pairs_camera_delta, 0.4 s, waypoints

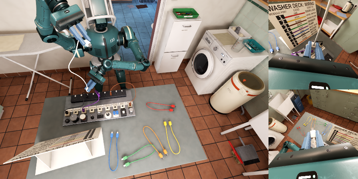R -198 -197 516, 55 77 32, -60 64 -48, 17. L -303 -3 835, -58 81 -7, -78 -53 33, 13. Base. Camera 968, 6 -57 -82

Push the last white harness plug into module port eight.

R: position x=+1 y=+0 z=+0 rotation rx=+0.0 ry=+0.0 rz=+0.1 grip=-17 | L: position x=+1 y=+0 z=+0 rotation rx=+0.0 ry=+0.0 rz=+0.1 grip=-13 | base forward=-23 left=-43 turn_left=-3.2
